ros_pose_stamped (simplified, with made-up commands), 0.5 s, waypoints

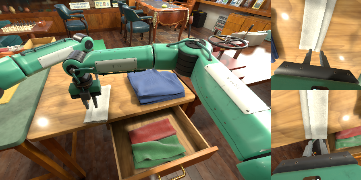R 524 130 884, -2 0 -100, 7 -100 0, 26. L 721 142 880, 0 0 -100, 0 100 0, 28. Base. Head -8 42. Camera 139 -11 1306, 73 -10 -67, -14 -99 0
right_pose: {position: {x: 0.5240, y: 0.1303, z: 0.8836}, orientation: {x: -0.999, y: -0.034, z: 0.008, w: 0.001}}
right_gripper: {position: 0.0260}
left_pose: {position: {x: 0.7214, y: 0.1419, z: 0.8800}, orientation: {x: -0.001, y: 1.000, z: -0.002, w: 0.002}}
left_gripper: {position: 0.0277}
base: {forward: 0.0000, left: 0.0000, turn_left: 0.000}
head: {pan: -0.140, tilt: 0.734}

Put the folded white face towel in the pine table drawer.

right_pose: {position: {x: 0.5323, y: 0.1454, z: 0.8598}, orientation: {x: -0.999, y: 0.039, z: 0.002, w: -0.002}}
left_pose: {position: {x: 0.7286, y: 0.1322, z: 0.8601}, orientation: {x: 0.038, y: 0.999, z: 0.001, w: 0.004}}
base: {forward: 0.0001, left: 0.0002, turn_left: 0.000}
